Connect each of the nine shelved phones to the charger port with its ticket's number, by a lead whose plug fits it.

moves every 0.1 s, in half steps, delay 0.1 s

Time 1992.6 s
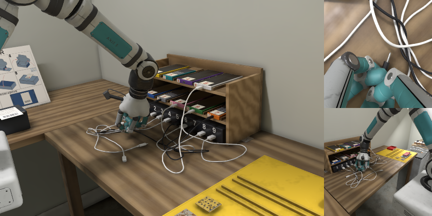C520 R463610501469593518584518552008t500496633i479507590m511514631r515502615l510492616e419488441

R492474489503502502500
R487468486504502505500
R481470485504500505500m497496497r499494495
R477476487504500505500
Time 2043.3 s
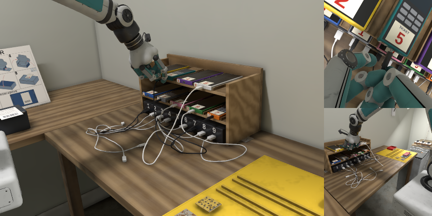C520 R491570518540588526535511407017t500483646i479507589m511515646r515502613l509494616e401478433

R500498496489496515500
R500496496489496515500
R500496496489496515500
R500496496489498515500
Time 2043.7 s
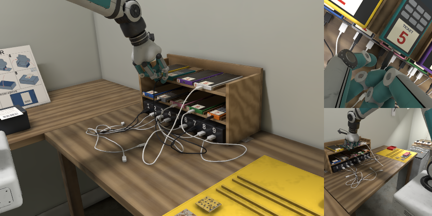C520 R491570518528594519537508407017t500483646i478507589m511515646r515502613l509494616e405481437

R500496496490498513500
R502496497493498508500
hold
R499498497499500502500
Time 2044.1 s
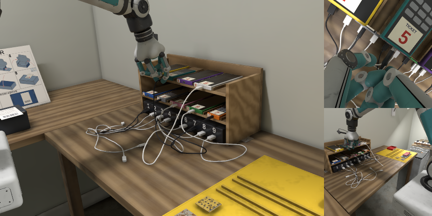C520 R491570517521597514538505408017t500483646i478507589m511515646r515502613l509494616e408483439

hold
hold
hold
R502498497
R503498495
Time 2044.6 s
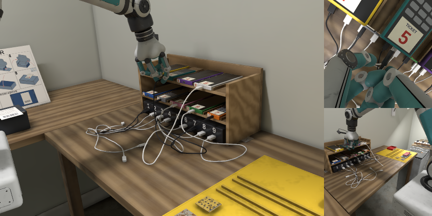C520 R491570517520597513538505407017t500483646i478507589m511515646r515502613l509494616e409483440

R503498495
hold
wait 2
Rt500506499m495493500
hold
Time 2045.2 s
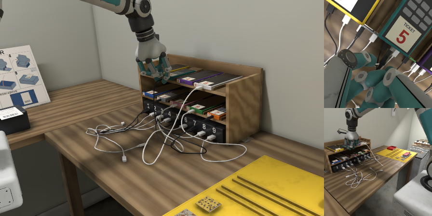C520 R492570517520597513538505407016t500484646i478507589m510514647r515502613l509494616e409483440

Rt500505500m496494500
hold
hold
hold
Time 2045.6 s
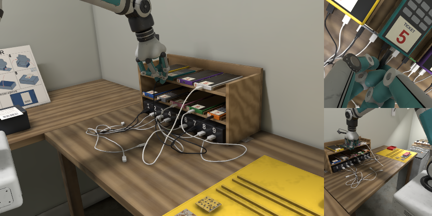C520 R492570517520597513538505407008t500489646i478507589m506508647r515502613l509494616e409483440

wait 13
R498498499500502500500
hold
R498498499500504500500
R498498499
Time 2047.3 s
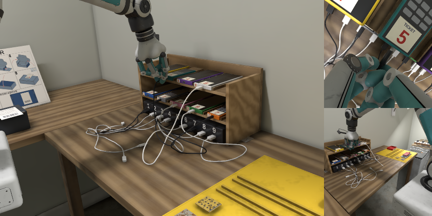C520 R492570517520597513537505407008t500489646i478507589m506508647r515502613l509494616e409483440

R499498502
R500496500503502499500
R500496500m499499499
R503498499500500500500
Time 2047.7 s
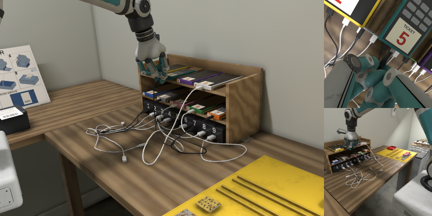C520 R492570518520597513535505406008t500489646i478507589m506509647r515502613l509494616e409483440

Rm499498498
R503498499t500503497
Rt500505494m500498499
R503498499t500504495m500497500
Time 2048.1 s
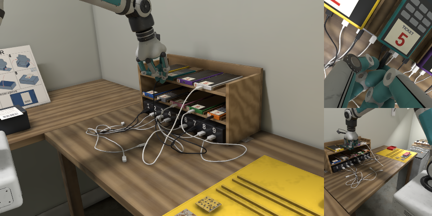C520 R492570518520597513535505406007t500490645i478507589m505509646r515502613l509494616e409484441

Rt500504495
Rt500503496m501495501
Rt500502496m502495500
Rt500496501m503494499r499494495l503506494
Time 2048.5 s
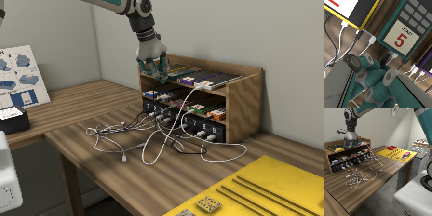C520 R492570518520597513535505406006t500492641i478507589m505509647r514502613l509494616e410484441

R498498499497500496500t500498500m504496498
R497498498492500493500t500500499m505498500
R496498500489500491500t500504497m505501500l503506494
R498498499489500491500t500508496m502502500
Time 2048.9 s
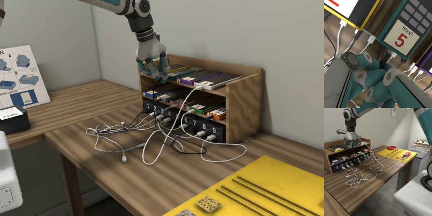C520 R492570518523597509535500406009t500490640i479507590m510508648r515503614l509494616e409484442

R498498499491500491500t500511494m498503500
R497498498491500491500
R495498497490500492500
R497498496490500492500t500498500m497498499
